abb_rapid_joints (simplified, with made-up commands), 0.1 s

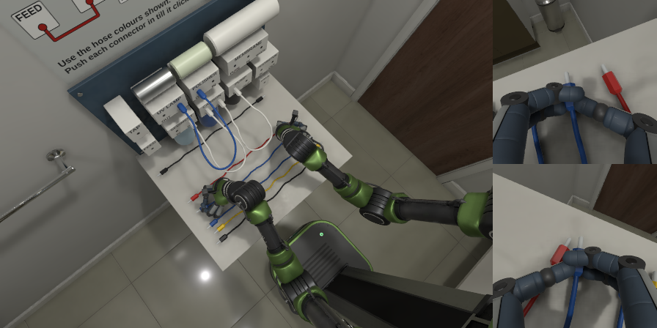R joints -18 14 100 -28 -74 149, 620 -199 31, 19 -68 -71, -88 -44 19, 0, tips 0 -8 125, 12 -3 126, -12 14 131. L joints -10 10 105 -25 -74 144, 600 274 28, 14 70 -70, 90 -39 -21, 0, tips 0 7 127, 12 1 126, -12 -15 131. Torso joints 557. Base. Camera 417 254 991, 20 -20 -96, -65 -76 2
T_ROB_R: MoveAbsJ [-18.3,14.2,100.4,-27.9,-74.3,149.0], v10, fine, tool0;
T_ROB_R: g_MoveTo 0.0;
T_ROB_R: Set_thumb [0.0,-8.3,125.3];
T_ROB_R: Set_index [11.5,-3.3,126.5];
T_ROB_R: Set_middle [-11.5,14.2,131.0];
T_ROB_L: MoveAbsJ [-10.2,10.3,105.4,-24.7,-74.2,143.6], v10, fine, tool0;
T_ROB_L: g_MoveTo 0.0;
T_ROB_L: Set_thumb [0.0,7.4,126.5];
T_ROB_L: Set_index [11.5,1.0,126.3];
T_ROB_L: Set_middle [-11.5,-15.4,131.1];
Set_torso [557.1];
Set_base [0.0,0.0,0.0];

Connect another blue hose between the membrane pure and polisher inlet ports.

T_ROB_R: MoveAbsJ [-17.3,12.6,109.1,-23.3,-74.6,145.6], v400, fine, tool0;
T_ROB_R: Set_thumb [0.0,-4.4,124.8];
T_ROB_R: Set_index [11.5,-3.5,127.1];
T_ROB_R: Set_middle [-11.5,6.2,126.8];
T_ROB_L: MoveAbsJ [-9.1,10.6,111.3,-20.2,-77.1,139.2], v300, fine, tool0;
T_ROB_L: Set_thumb [0.0,6.2,127.4];
T_ROB_L: Set_index [11.5,0.0,127.2];
T_ROB_L: Set_middle [-11.5,-2.5,123.1];
Set_base [0.2,0.0,0.0];
